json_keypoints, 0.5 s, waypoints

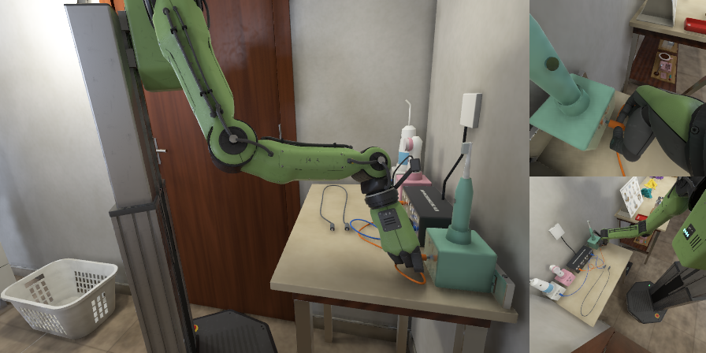R 478 -437 27, 52 9 -85, -44 -82 -36, 1, tips 17 35 105, 18 57 108, 7 44 63, -10 42 56. Base. Camera 76 -828 373, 22 94 -27, 96 -25 -9
{"arm": {"points": [415.7, -447.7, 129.7, 482.2, -428.1, 31.2, 472.9, -445.3, 23.7], "thumb": [16.9, 34.7, 105.5], "index": [18.4, 56.8, 107.9], "middle": [6.6, 44.5, 63.2], "ring": [-10.1, 42.5, 55.9]}, "base": [0.0, 0.0, 0.000]}

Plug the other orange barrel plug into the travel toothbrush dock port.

{"arm": {"points": [424.8, -448.2, 130.2, 490.3, -430.9, 30.6, 480.5, -446.8, 23.4], "thumb": [19.8, 50.8, 97.5], "index": [21.4, 41.0, 97.8], "middle": [6.6, 44.6, 63.2], "ring": [-10.1, 43.5, 56.0]}, "base": [0.1, 0.0, 0.000]}
